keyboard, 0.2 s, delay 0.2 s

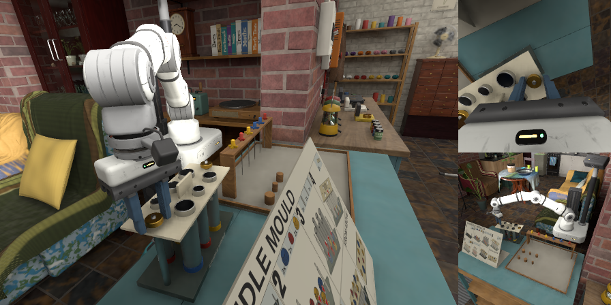R -139 243 306, 0 100 0, -66 0 -75, 37. Base. Camera 416, -2 39 92, 100 5 0

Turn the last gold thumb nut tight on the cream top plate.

> q24
